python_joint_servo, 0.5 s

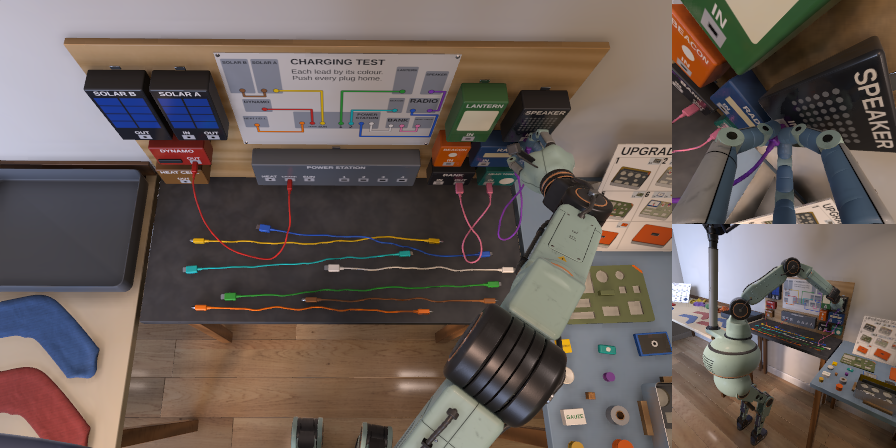R joints 33 40 75 -97 -34 141, 696 -313 1047, 84 6 -54, 32 -85 41, 2, tips 0 -13 146, 1 1 140, -11 7 146. Torso joints 263. Base. Camera 172 38 1877, 35 3 -94, 9 -100 1
arm.servo_j([0.582, 0.693, 1.317, -1.687, -0.587, 2.461])
arm.gripper.move(0.002)
arm.move_thumb(0.000, -0.013, 0.146)
arm.move_index(0.001, 0.001, 0.140)
arm.move_middle(-0.011, 0.007, 0.146)
torso.move(0.263)
base.move(0.000, 0.000, 0.000)

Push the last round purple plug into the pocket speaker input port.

arm.servo_j([0.584, 0.689, 1.329, -1.673, -0.590, 2.444])
arm.gripper.move(0.025)
arm.move_thumb(0.000, -0.021, 0.146)
arm.move_index(0.018, 0.010, 0.146)
arm.move_middle(-0.018, 0.010, 0.146)
